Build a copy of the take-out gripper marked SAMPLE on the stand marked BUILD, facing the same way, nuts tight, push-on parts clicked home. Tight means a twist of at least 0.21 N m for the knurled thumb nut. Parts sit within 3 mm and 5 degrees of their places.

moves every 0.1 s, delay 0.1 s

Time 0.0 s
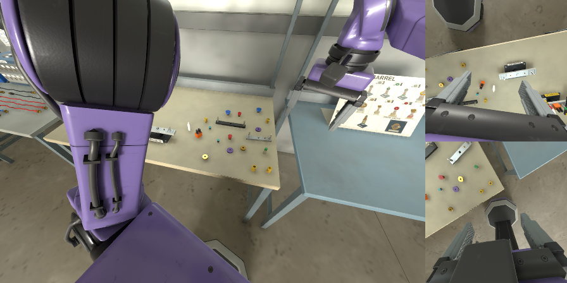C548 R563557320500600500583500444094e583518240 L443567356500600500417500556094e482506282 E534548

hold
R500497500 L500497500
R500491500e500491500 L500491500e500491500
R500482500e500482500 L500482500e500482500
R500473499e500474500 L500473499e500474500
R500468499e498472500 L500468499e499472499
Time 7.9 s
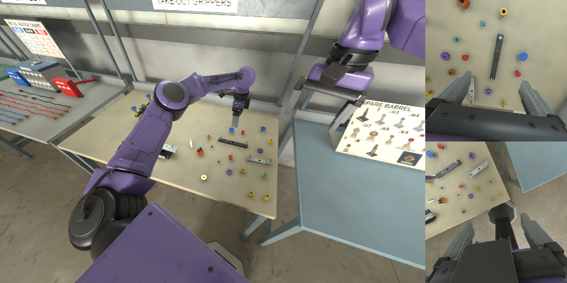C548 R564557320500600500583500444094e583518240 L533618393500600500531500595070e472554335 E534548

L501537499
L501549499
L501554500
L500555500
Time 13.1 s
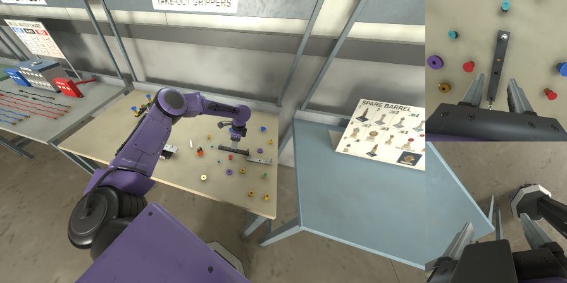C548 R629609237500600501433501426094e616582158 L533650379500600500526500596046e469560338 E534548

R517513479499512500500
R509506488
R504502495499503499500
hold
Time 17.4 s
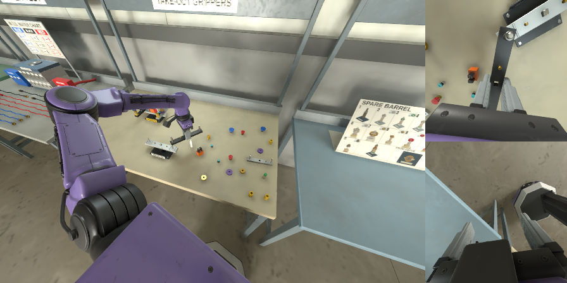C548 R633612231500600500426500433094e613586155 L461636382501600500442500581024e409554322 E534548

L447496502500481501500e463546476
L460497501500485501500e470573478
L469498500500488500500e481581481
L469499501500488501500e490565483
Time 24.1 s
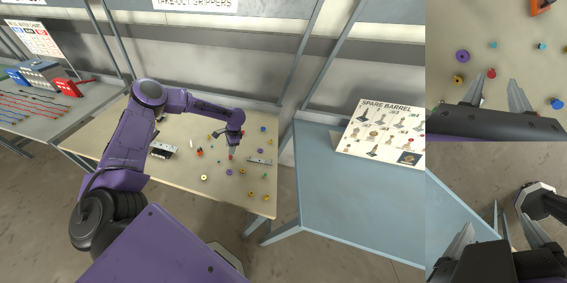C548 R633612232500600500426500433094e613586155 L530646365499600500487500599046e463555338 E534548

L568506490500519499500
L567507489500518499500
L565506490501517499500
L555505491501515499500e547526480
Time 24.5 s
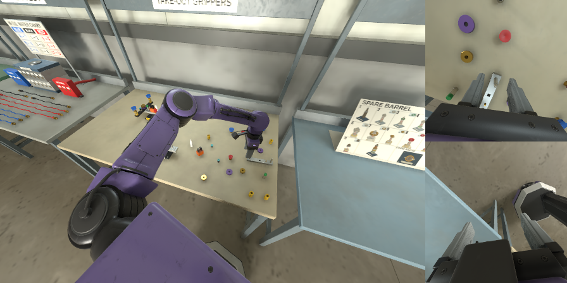C548 R633612232500600500426500433094e613586155 L553648361499600499509501600046e484563333 E534548

L541504494501511499500e534524483
L525503497501507499500e521516488
hold
L504501501
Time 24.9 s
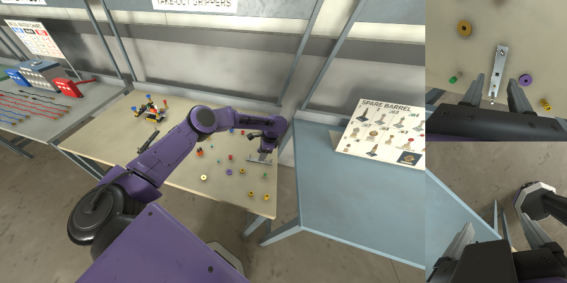C548 R633612232500600500426500433094e613586155 L567650359499600500522501598046e494569328 E534548

hold
L500500500500500499500
L500500500
hold
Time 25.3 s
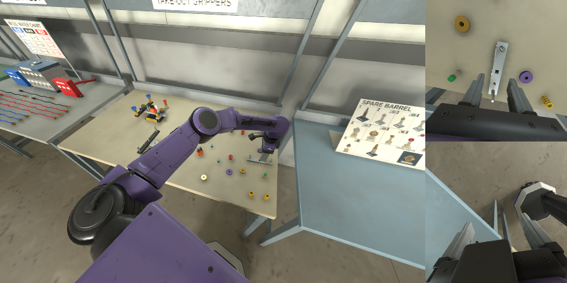C548 R633612232500600500426500433094e613586155 L567650359500600500522500597046e494569328 E534548

L500502501
L499506501
L499514501
L498523501
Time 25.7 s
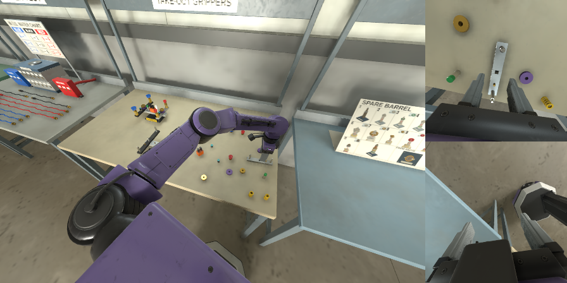C548 R634612232500600500426500433094e613586155 L567652360500600500522500597046e494570328 E534548

L498527501
L498526501
L499520501
L500515501
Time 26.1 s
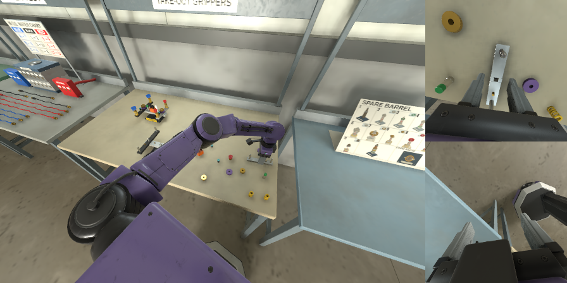C548 R633612231500600500426500433094e613586155 L567661360500600500522500597046e496576327 E534548

L500509500
hold
hold
hold
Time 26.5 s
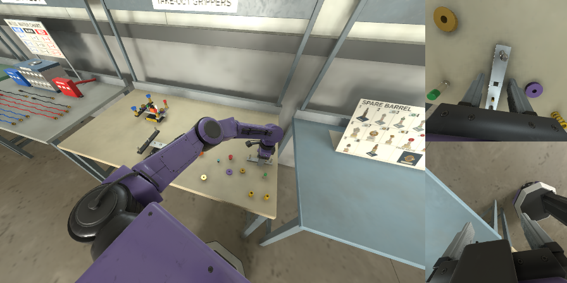C548 R633612232500600500426500433094e613586155 L567663360500600500522500597046e496577327 E534548

L500500500500499500460
L500500500500499500460
L500500500500500500472
hold
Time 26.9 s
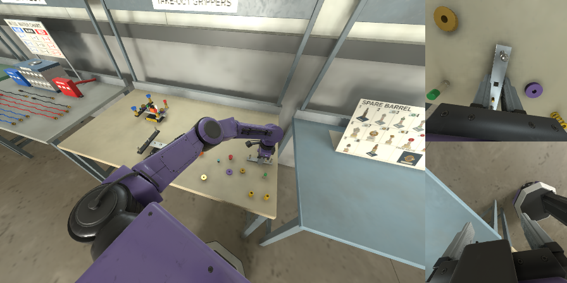C548 R633612232500600500426500433094e613586155 L567663360500600500522500598024e496577326 E534548

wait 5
L499493500
L496485501500501500500
L484475502500506500500
L470470503500512500500e463470522
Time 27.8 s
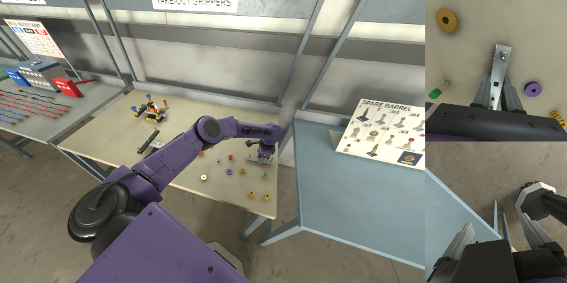C548 R633612231500600500426500433094e613586155 L566660360500600500523500597024e494573328 E534548

L455472505500517500500e451470526
L446479506499521500500e443474523
L440486506499523501500e441480519
L438488506499524501500e439485515
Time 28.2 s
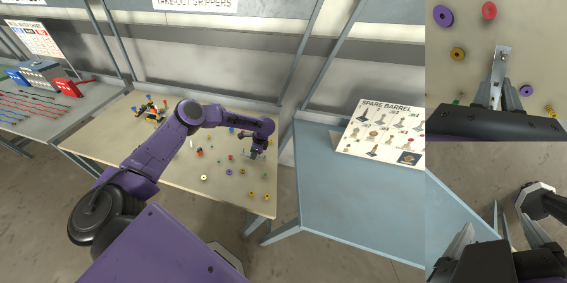C548 R634612231500600500426500433094e613586155 L551652362501600500542499591024e475564337 E534548

L439488506500524501500
L439488506500525501500
L439488506500525501500
L438488506499524500500e439498498
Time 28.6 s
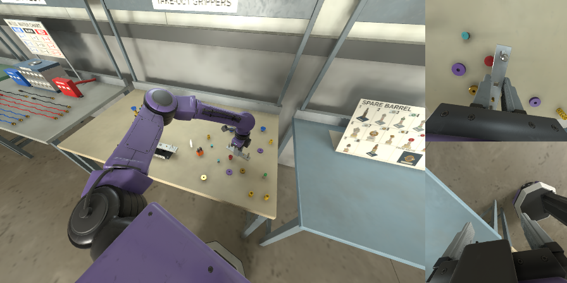C548 R634612231500600500426500433094e613586155 L530648364500600501567499574024e454560339 E534548

L438489507499524500500e438502494
L438489507499524501500e439505490
L439488507500524501500
L439488506500524501500
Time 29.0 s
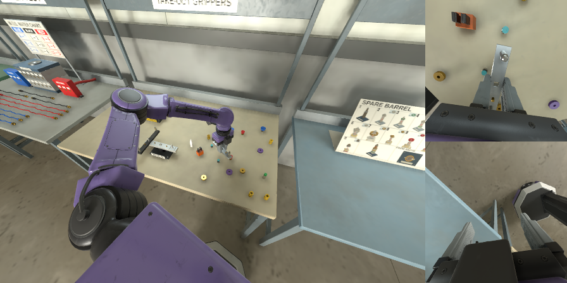C548 R634612231500600500426500433094e613586155 L509644366501600500585499552024e433561336 E534548

L439488506500524501500
L439489506500525501500
L439489506499525501500
L439489507499524501500
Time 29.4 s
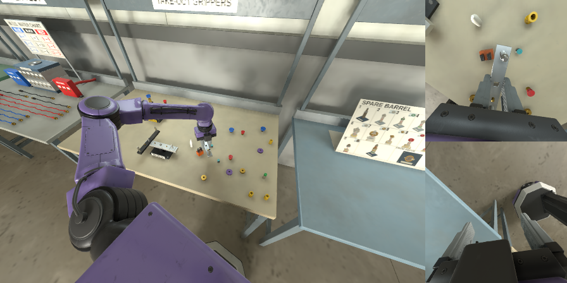C548 R634612231500600500426500433094e613586155 L488640368500600501597499526024e414564328 E534548

L438489507499524500500
L439489507500524500500
L439489506500524500500
L440489506500524501500
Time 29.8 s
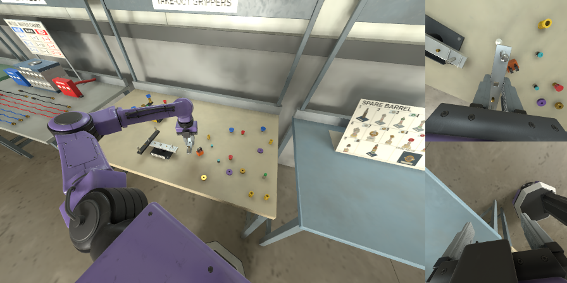C548 R634612231500600500426500433094e613586155 L467636370501600500600499497024e400571316 E534548

L444494506500522501500
L452500505500519501500
L468508504500512501500
L484513502500506501500
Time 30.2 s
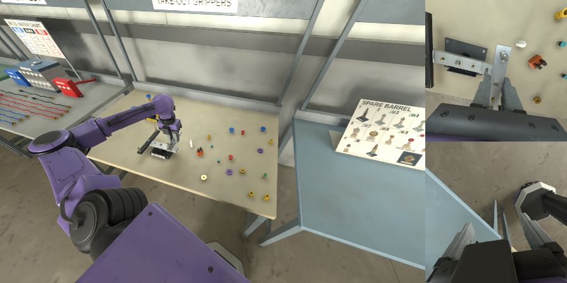C548 R634612231500600500426500433094e613586155 L449635372501600500596499472024e394577308 E534548

L495512501
L500506500
hold
hold
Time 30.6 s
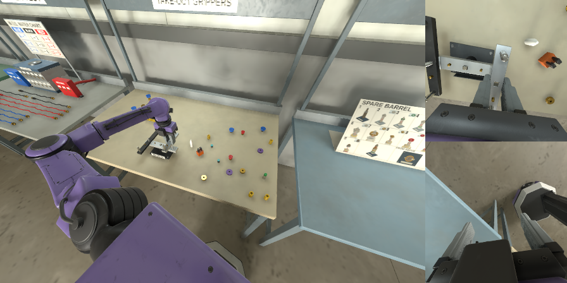C548 R633612231500600500426500433094e613586155 L446638373500600500595500469024e393578307 E534548

hold
L499502499
L499505499
L499508499
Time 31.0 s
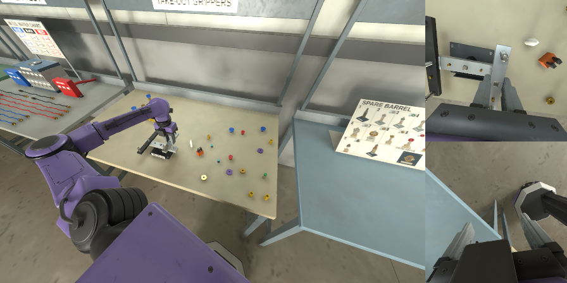C548 R634612231500600500426500433094e613586155 L446639372500600500595500469024e393578307 E534548

L500508499
L500507500
L500506500
hold
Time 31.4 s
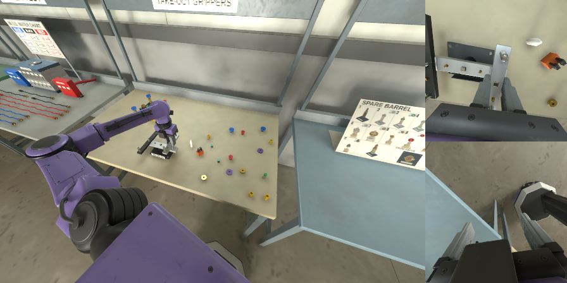C548 R634612231500600500426500433094e613586155 L446642372500600500595500469024e394578307 E534548

hold
hold
L500505499
L500510500
L500515500
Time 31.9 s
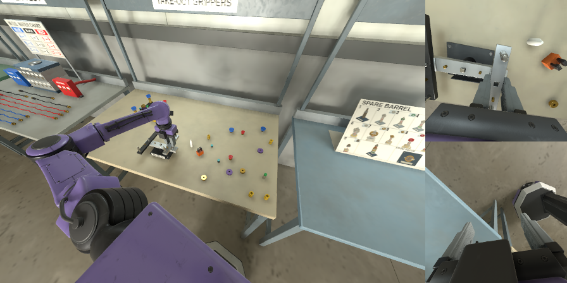C548 R634612231500600500426500433094e613586155 L446643372500600500595500469024e394578308 E534548

L500516500
L500514499
L500510499
L500505500
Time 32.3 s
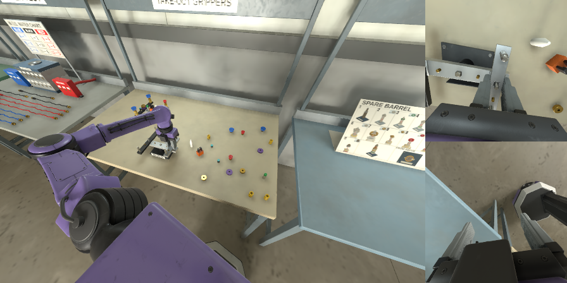C548 R634612231500600500426500433094e613586155 L446649372500600500595500469024e394577308 E534548

L500502500
hold
hold
L500501500500500500513
hold
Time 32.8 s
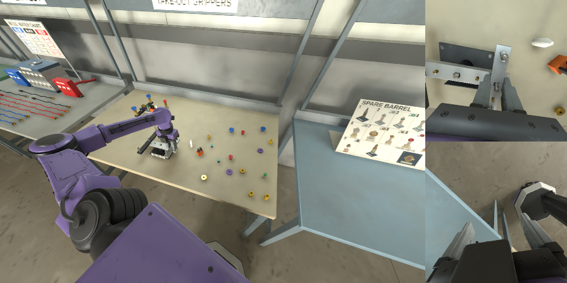C548 R634612232500600500426500433094e613586155 L446650372500600500595500469024e394577309 E534548

hold
hold
L500496500
L500489500
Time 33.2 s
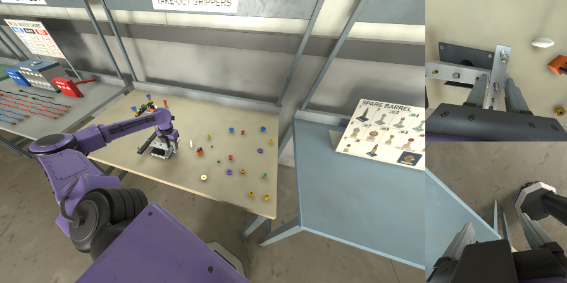C548 R634612231500600500426500433094e613586155 L446650372500600500595500469037e394577309 E534548

L502477499
L506463497500501500500
L519463492500503500517
L537478486500506500500
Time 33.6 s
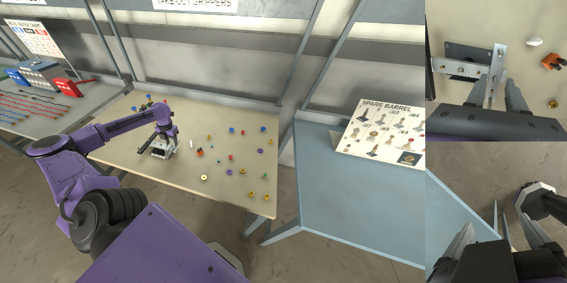C548 R634612232500600500426500433094e613586155 L448640371500600501595500468038e394578308 E534548

L552497480499508500500
L559510477499509500500
L560516476499509500500
L560518476500509500500
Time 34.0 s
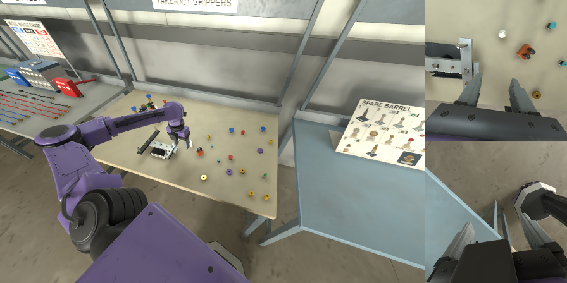C548 R633612231500600500426500433094e613586155 L467640364500600500591500459054e400572316 E534548

L560518476500509500500e536483533
L561517475500510499500e540487532
L561517475500510499500
L561517476500509499500
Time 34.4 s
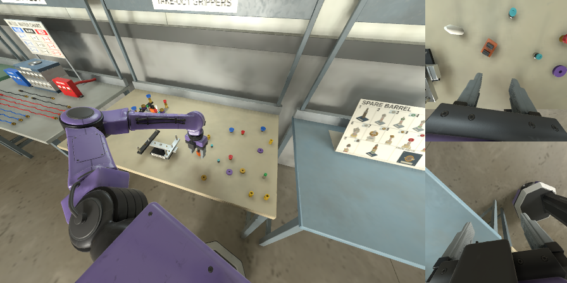C548 R634612232500600500426500433094e613586155 L488647356499600500586501448054e414566328 E534548

L561518476500509499500
L561518476500509499500
L560517477500509499500e556499519
L557516478500509499500e556504515
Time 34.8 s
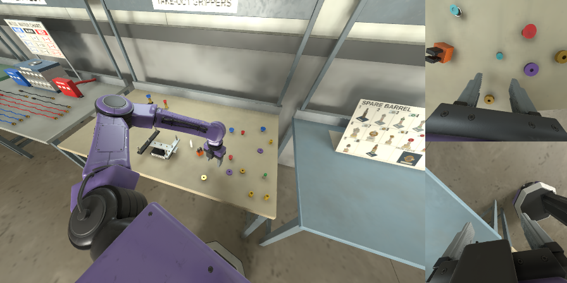C548 R633612232500600500426500433094e613586155 L509653348499600500580501439054e434563337 E534548

L548514481500508499500e547507510
L536510486
L522507491500503499500
hold
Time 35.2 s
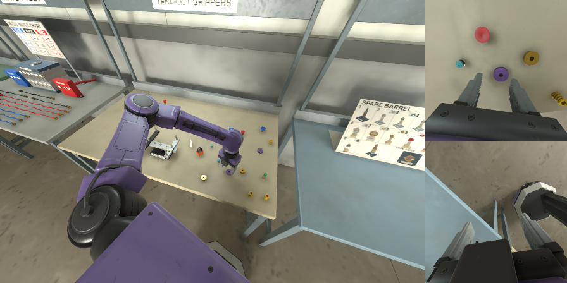C548 R633612232500600500426500433094e613586155 L523657343499600500575501434054e448565340 E534548

L504501499500501499500
hold
hold
hold
L500504500
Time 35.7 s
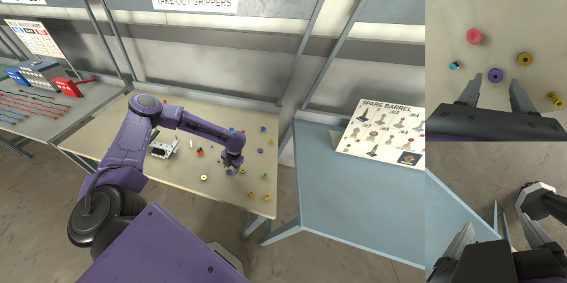C548 R634612232500600500426500433094e613586155 L524657342500600500574500433054e449565340 E534548

L499509500
L499514501
L499516501
L499515501
